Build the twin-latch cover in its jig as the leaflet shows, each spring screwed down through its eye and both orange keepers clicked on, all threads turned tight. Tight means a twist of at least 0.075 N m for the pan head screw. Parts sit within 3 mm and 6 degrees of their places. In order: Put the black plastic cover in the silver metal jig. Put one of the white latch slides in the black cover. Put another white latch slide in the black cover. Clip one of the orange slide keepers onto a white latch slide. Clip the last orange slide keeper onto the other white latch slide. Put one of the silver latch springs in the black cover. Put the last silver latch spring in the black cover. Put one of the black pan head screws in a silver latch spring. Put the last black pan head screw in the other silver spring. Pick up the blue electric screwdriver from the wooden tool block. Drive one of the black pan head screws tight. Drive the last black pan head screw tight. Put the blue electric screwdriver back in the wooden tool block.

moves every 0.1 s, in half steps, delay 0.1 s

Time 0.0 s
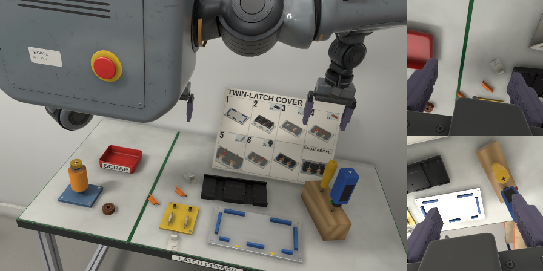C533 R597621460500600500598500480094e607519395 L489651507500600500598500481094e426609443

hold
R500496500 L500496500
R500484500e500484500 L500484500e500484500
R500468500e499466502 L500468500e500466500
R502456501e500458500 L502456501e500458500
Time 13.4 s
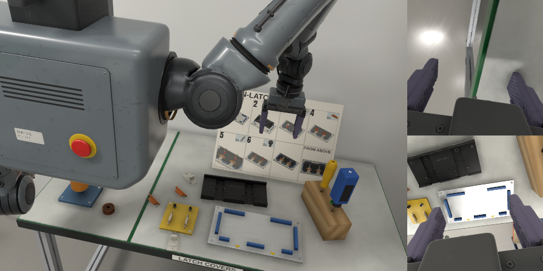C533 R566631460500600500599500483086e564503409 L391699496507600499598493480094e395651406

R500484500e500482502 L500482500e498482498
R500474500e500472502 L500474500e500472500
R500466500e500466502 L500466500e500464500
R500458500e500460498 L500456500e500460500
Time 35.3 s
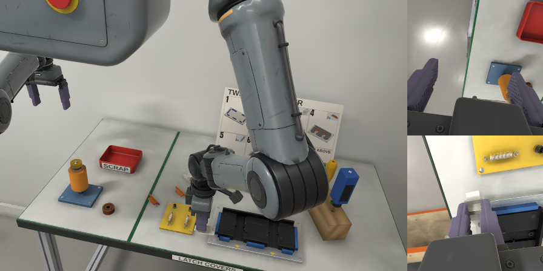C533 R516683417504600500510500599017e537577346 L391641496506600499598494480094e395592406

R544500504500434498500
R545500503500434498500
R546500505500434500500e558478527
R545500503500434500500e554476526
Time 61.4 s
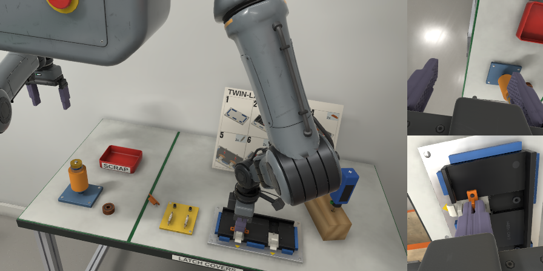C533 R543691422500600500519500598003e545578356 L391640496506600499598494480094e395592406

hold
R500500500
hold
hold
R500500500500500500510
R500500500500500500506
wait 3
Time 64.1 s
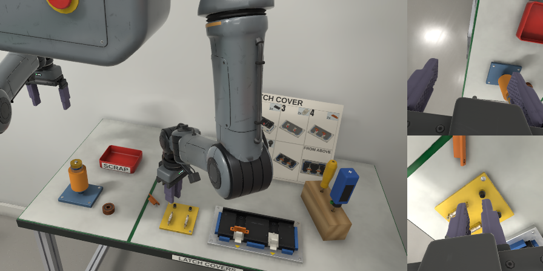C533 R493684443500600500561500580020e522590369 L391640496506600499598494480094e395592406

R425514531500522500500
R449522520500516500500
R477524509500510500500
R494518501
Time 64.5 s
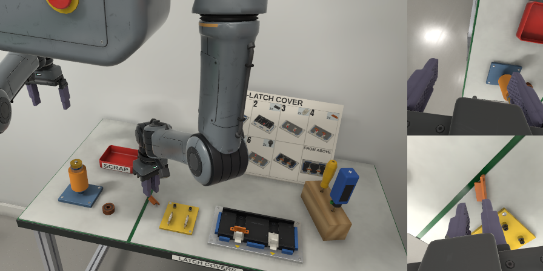C533 R475686450500600500573500568020e514592380 L391640496506600499598494480094e395592406

R498512502
hold
hold
hold
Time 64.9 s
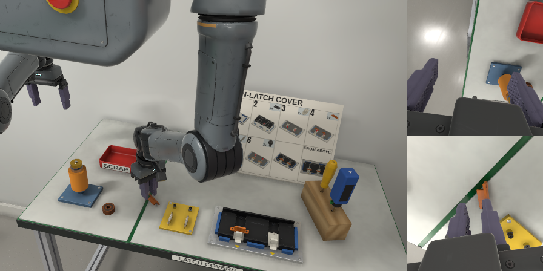C533 R473690451500600499575500566020e512593382 L391640496506600499598494480094e395592406

hold
R504510499502502500500
R506522499
R506524499500502500500
R500518502
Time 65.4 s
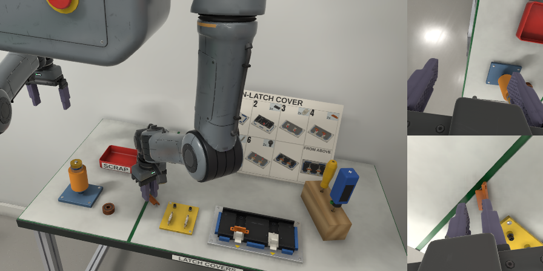C533 R474693451501600500576499566020e512593382 L391640496506600499598494480094e395592406

R500514500
R502510500
R503504504
R505502503
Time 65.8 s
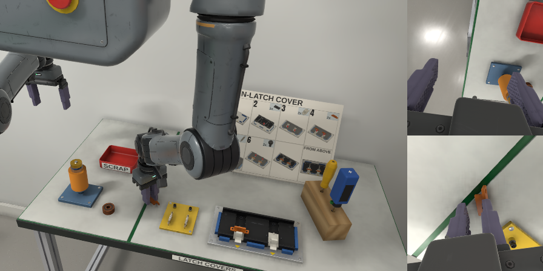C533 R475696451500600500576500565020e511593384 L391640496506600499598494480094e395592406

R505502503
R507502505
R510502508
R512504510
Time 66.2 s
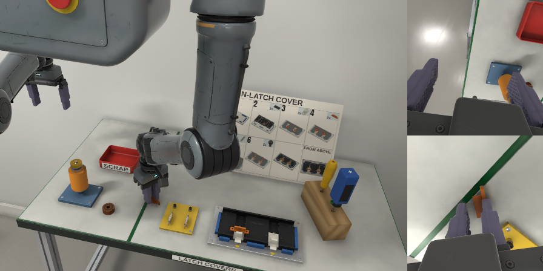C533 R476696452500600500576500565020e511593384 L391641496506600499598494480094e395592406

R510504508
R508502509
R510502508
R510504508
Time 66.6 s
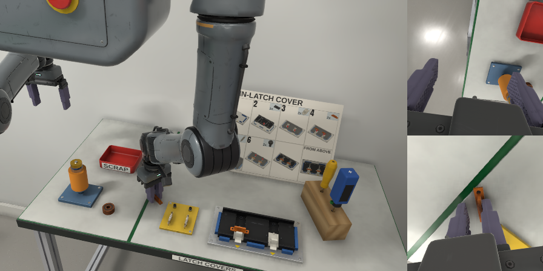C533 R478696454500600500576500565020e511593385 L391640496506600499598494480094e395592406

hold
R500500502
hold
hold
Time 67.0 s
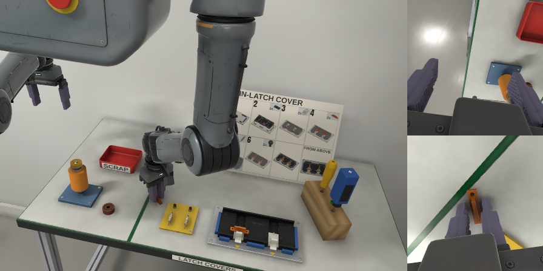C533 R479697455500600500576500565020e512593386 L391640496506600499598494480094e395592406

R500502500500500500480
R500506500
hold
hold
hold
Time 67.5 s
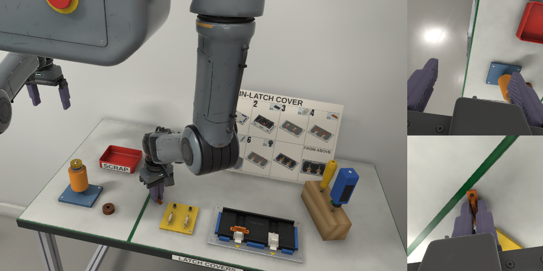C533 R479698455500600500576500565004e511593387 L391640496506600499598494480094e395592406

hold
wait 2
R500478500500496500500
R504454497500494500500
R526440487500488500500
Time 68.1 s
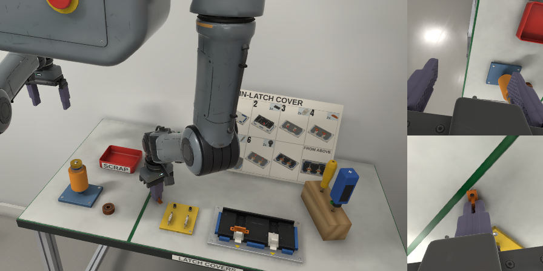C533 R479695455500600500575500566003e512593386 L391640496506600499598494480094e395592406

R549438478500480500500
R573458469498478500500e533488440
R588484462498480500500e527486442
R594498459500482500500e528484445
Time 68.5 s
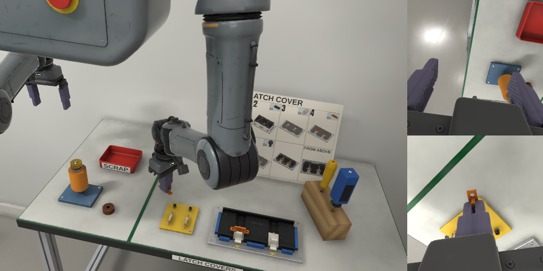C533 R489683451500600500566500575003e519591374 L391640496506600499598494480094e395592406

R596500460500484500500
R594500461500484500500
R592500461500482498500
R594502459500482498500
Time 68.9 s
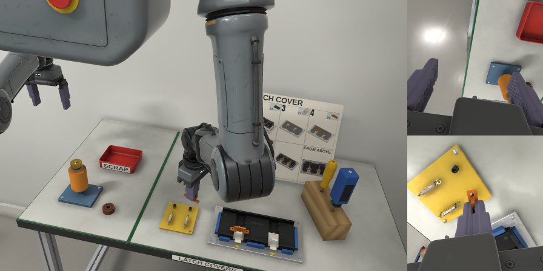C533 R509683442500600500556500583003e525587363 L391640496506600499598494480094e395592406

R594500461500484500500
R592500459500484500500
R592500459500482500500
R594500461500482500500e529484484
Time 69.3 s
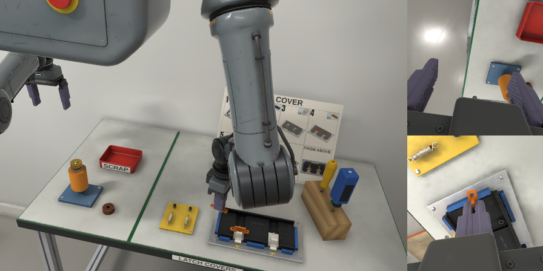C533 R528683434500600500546500589003e531583356 L391640496506600499598494480094e395592406

R594500461498482500500
R592502459498484500500
R592500461500484500500
R588504462500482500500
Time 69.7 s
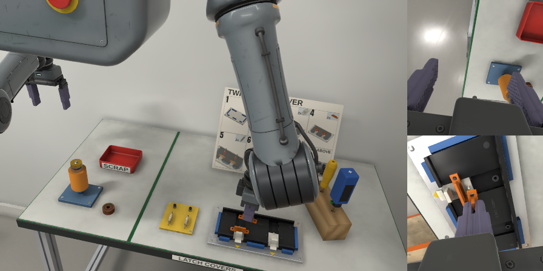C533 R551683424500600500531500595003e539580354 L391640496506600499598494480094e395592406

R579510466500482500500
R549518480
R521526492500496500500
R502522498
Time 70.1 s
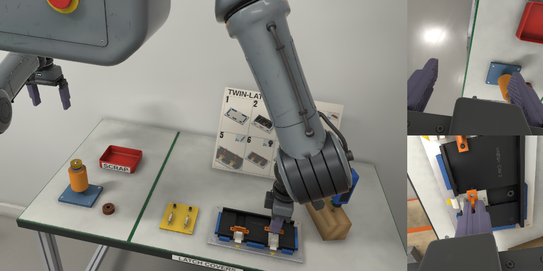C533 R567685417500600500520500598003e548575354 L391640496506600499598494480094e395592406

R500512500
hold
hold
hold
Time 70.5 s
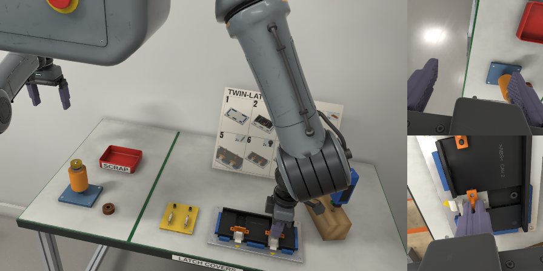C533 R568689417500600500519500598003e549576355 L391640496506600499598494480094e395592406

hold
R500506500
R500510498
R498508498
R498506500
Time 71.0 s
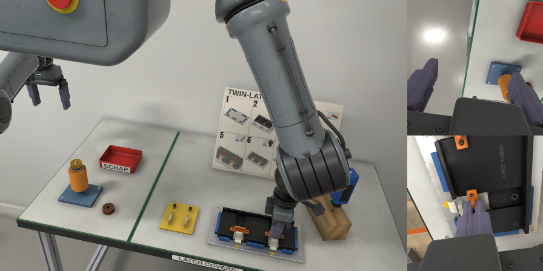C533 R568690417500600500519500598003e549576356 L391640496506600499598494480094e395592406

R500506500
R502506500
R500508500
R500510500
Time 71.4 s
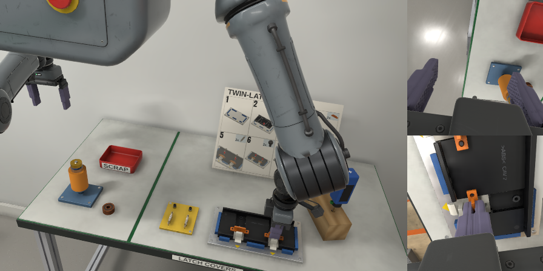C533 R568691417500600500519500598003e549577357 L391640496506600499598494480094e395592406

R500514500
R500518500
R500520500
R500522500
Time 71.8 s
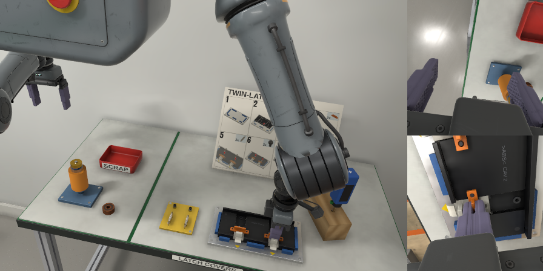C533 R568692417500600500519500598003e548577357 L391641496506600499598494480094e395592406

hold
R500520500
R500512500
R500504500e491504498
R500500500e491502498
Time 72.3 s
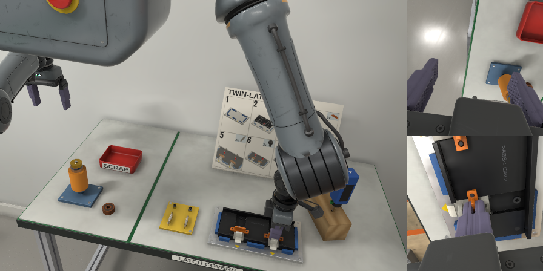C533 R568692417500600500519500598003e549577357 L391641496506600499598494480094e395592406

R500498500
R500496502
R500494502
hold
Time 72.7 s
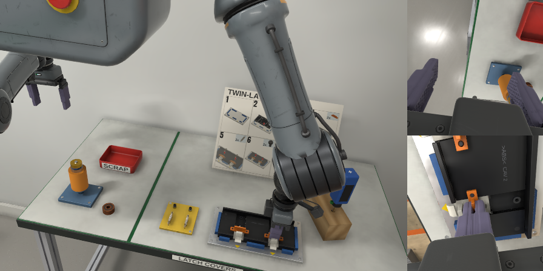C533 R568692417500600500519500598003e548577357 L391640496506600499598494480094e395592406

R500498500
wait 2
R500502500
R500504500502500500500
hold
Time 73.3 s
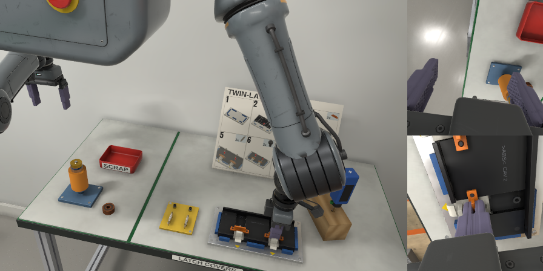C533 R568691417500600500519500598003e548577357 L391640496506600499598494480094e395592406

R500502500
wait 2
R500500500500500500510
R500500500500500500506
hold
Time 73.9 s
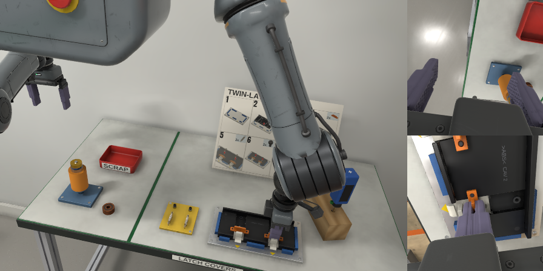C533 R568692417500600500519500598003e548577357 L391640496506600499598494480094e395592406

hold
hold
hold
hold
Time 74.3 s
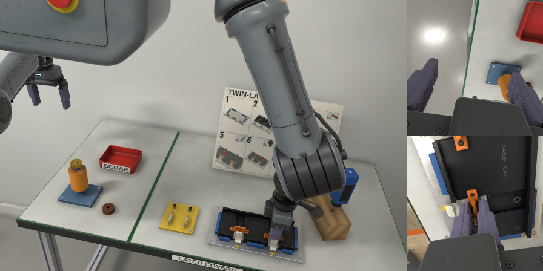C533 R568692417500600501519499598012e548577356 L391640496506600499598494480094e395592406

hold
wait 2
R496482501500504500510
R486464503500510500500
R459470508500530500500
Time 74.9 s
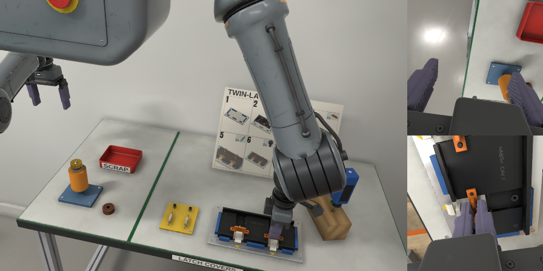C533 R567689417500600501522499598008e547577356 L391640496506600499598494480094e395592406

R429486514500552500500
R406496519498562500500
R400498522500564500500
R398500522500564500500
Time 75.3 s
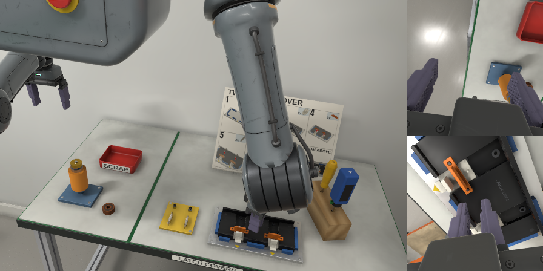C533 R551686421500600500557500582018e535580351 L391640496506600499598494480094e395592406

R396502519500566500500e413514495
R396500523500566500500
R396500523500564500500
R400500522500564500500
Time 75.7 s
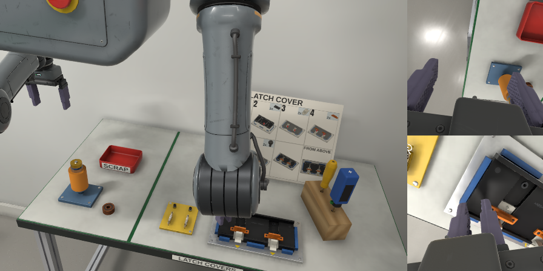C533 R528686425500600500590500543018e517583350 L391640496506600499598494480094e395592406

R402504520500564500500
R412514518500564500500
R429524514500560500500
R459532508502540498500
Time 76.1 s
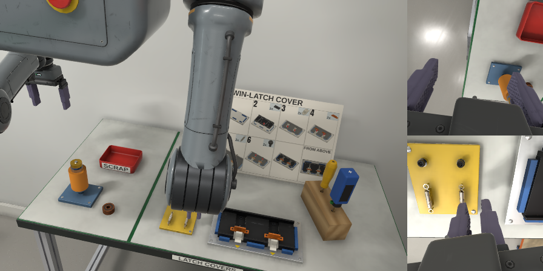C533 R507688429499600500600501495018e506584353 L391640496506600499598494480094e395592406

R484532503500520498500
R500524500500508500500
R502514502
hold
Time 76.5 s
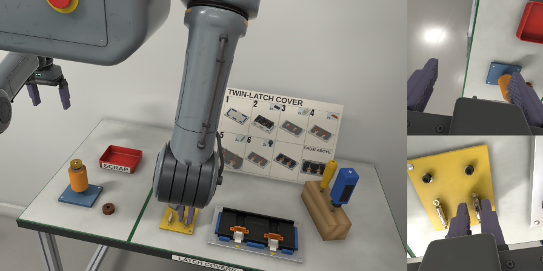C533 R504694430500600500598500480018e501586357 L391640496506600499598494480094e395592406

hold
hold
R502500500500498500482
R504500501
hold
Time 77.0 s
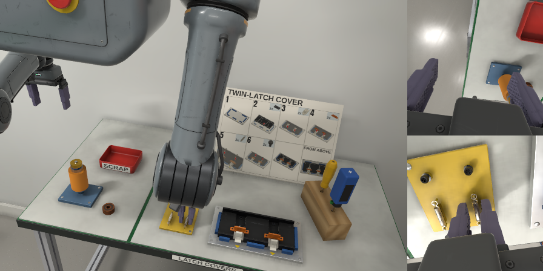C533 R504694430500600500598500481018e501586357 L391640496506600499598494480094e395592406

hold
hold
hold
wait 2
R500488500
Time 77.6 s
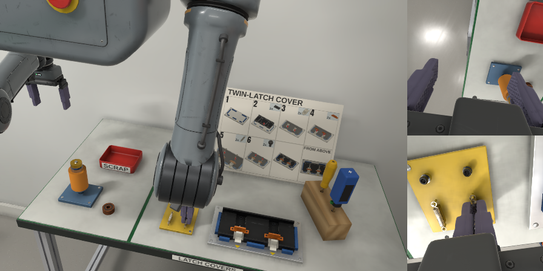C533 R504694430500600500598500481007e501586358 L391640496506600499598494480094e395592406

R504474499
R522460500
R547452501
R576466501
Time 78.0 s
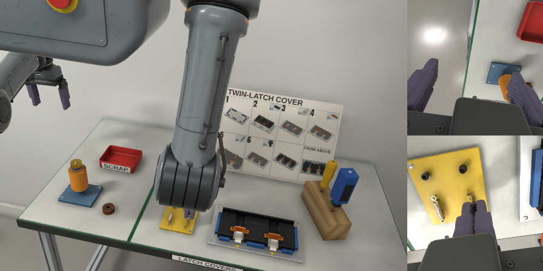C533 R507687431500600500598500481007e501585355 L391640496506600499598494480094e395592406

R594488502
R602498502
R602500502
R598504501
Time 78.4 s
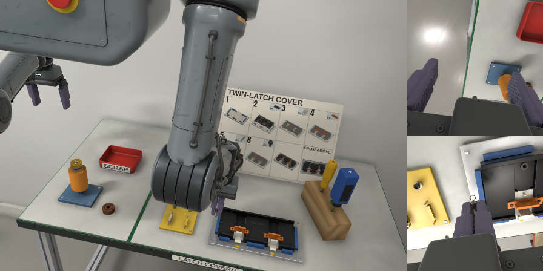C533 R528684431500600500598500481007e501585356 L391640496506600499598494480094e395592406

R588510501500502500500
R557520501
R527526501
R508522500500500498500
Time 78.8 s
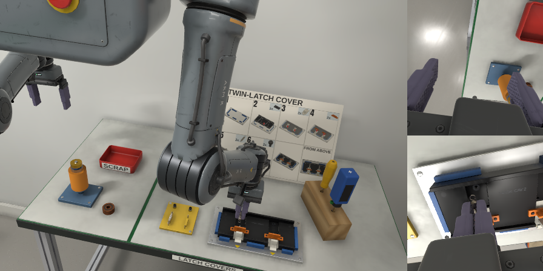C533 R544688431500600500598500480007e503588363 L391640496506600499598494480094e395592406

R502512500
R500506500
R500502500
hold
